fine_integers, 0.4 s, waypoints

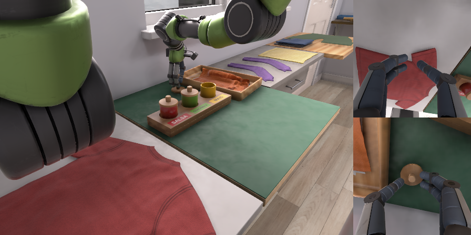R 616 -319 835, 0 0 -100, -45 89 0, 32, tips 0 -25 145, 12 24 147, -12 24 147. L 517 180 922, 0 0 -100, 28 -96 0, 19, tips 0 19 145, 12 -17 146, -12 -17 147. Base. Camera -63 250 1173, 67 -55 -50, -65 -76 -3
61632,-31939,83484,-7281,30560,-64,3227,0,-2531,14538,1152,2405,14675,-1151,2406,14682,51722,17972,92158,31078,4495,35,1874,0,1853,14542,1151,-1713,14650,-1152,-1749,14679,0,0,0

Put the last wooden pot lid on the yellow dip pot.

61647,-31909,81769,-7284,30536,-123,3270,0,-2510,14573,1152,2437,14663,-1151,2475,14669,51732,17989,92148,31073,4494,32,1878,0,1875,14537,1152,-1681,14639,-1151,-1806,14672,-2,-4,1
